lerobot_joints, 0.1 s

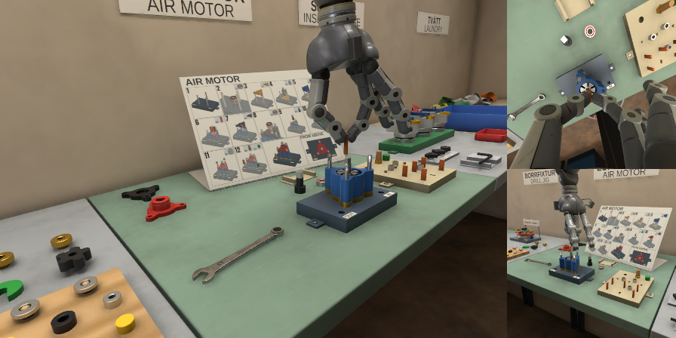R joints -6 38 -10 118 -6 31 108, 510 -44 148, -5 -9 -99, -49 -86 10, 0, tips 0 -12 175, 30 98 175, 0 9 178, -30 94 177. Torso joints 938. Base. Camera 180 424 250, 76 -58 -28, -62 -78 -7
{"j1.pos": -6.1, "j2.pos": 38.1, "j3.pos": -10.0, "j4.pos": 118.4, "j5.pos": -5.5, "j6.pos": 30.9, "j7.pos": 107.8, "grip.pos": 0, "thumb_x.pos": 0.0, "thumb_y.pos": -12.2, "thumb_z.pos": 175.3, "index_x.pos": 30.3, "index_y.pos": 97.7, "index_z.pos": 175.5, "middle_x.pos": 0.0, "middle_y.pos": 9.2, "middle_z.pos": 177.6, "ring_x.pos": -30.3, "ring_y.pos": 94.4, "ring_z.pos": 176.5, "t1.pos": 937.9, "forward.pos": 0.0, "left.pos": 0.0, "turn_left.pos": 0.0}

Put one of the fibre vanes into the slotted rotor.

{"j1.pos": -5.3, "j2.pos": 40.3, "j3.pos": -9.2, "j4.pos": 118.1, "j5.pos": -4.0, "j6.pos": 28.3, "j7.pos": 107.9, "grip.pos": 0, "thumb_x.pos": 0.0, "thumb_y.pos": -0.7, "thumb_z.pos": 170.1, "index_x.pos": 30.3, "index_y.pos": 97.9, "index_z.pos": 175.4, "middle_x.pos": 0.0, "middle_y.pos": -10.4, "middle_z.pos": 168.0, "ring_x.pos": -30.3, "ring_y.pos": 94.1, "ring_z.pos": 176.7, "t1.pos": 938.0, "forward.pos": 0.0, "left.pos": 0.0, "turn_left.pos": 0.0}
